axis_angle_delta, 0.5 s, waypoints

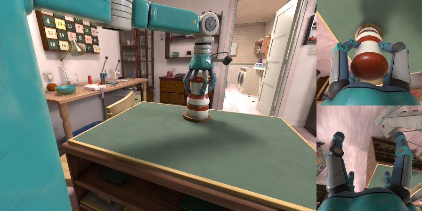R 346 -236 1239, 0 0 -100, 0 100 0, 126, tips 0 -73 123, 72 0 123, 0 72 123, -72 0 123. L 563 413 1097, 0 0 -100, -50 -86 0, 56, tips 0 34 123, 34 0 123, 0 -35 123, -35 0 123. Base. Head 54 17. Camera 131 76 1200, 56 77 -30, 81 -59 0

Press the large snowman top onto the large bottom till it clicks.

right position: 0.0 0.0 0.0
left position: 0.0 0.0 -0.7; gripper: 4.1; thumb: 0.0 -2.9 -1.3; index: -3.9 0.0 -2.1; middle: 0.0 4.0 -2.1; ring: 3.9 0.0 -2.1
base: 0.0 0.0 0.0
head: -0.1 0.0
